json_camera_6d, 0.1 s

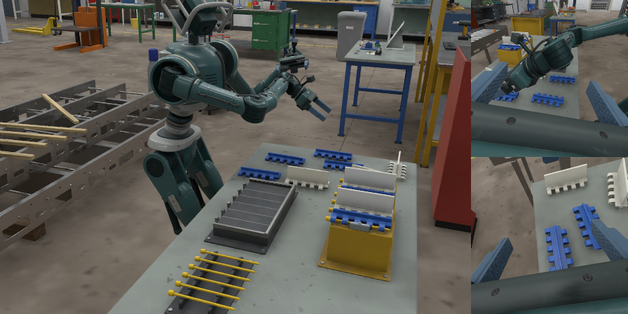R 360 -173 1855, 78 63 -5, -35 35 -87, 110. L 241 -377 1985, -16 47 -87, -96 12 25, 110. Base. Camera 709, 2 -93 -37
{"right": {"position": [0.360, -0.173, 1.855], "rotation": [0.527, -0.694, -0.491, -0.347, 0.353, -0.869], "gripper": 0.110}, "left": {"position": [0.241, -0.377, 1.985], "rotation": [-0.222, -0.874, -0.432, -0.961, 0.123, 0.246], "gripper": 0.110}, "base": [0.000, 0.000, 0.000]}

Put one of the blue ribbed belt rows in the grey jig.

{"right": {"position": [0.353, -0.156, 1.865], "rotation": [0.526, -0.694, -0.492, -0.347, 0.353, -0.869], "gripper": 0.070}, "left": {"position": [0.241, -0.377, 1.985], "rotation": [-0.222, -0.874, -0.431, -0.961, 0.123, 0.246], "gripper": 0.110}, "base": [0.000, 0.000, 0.000]}
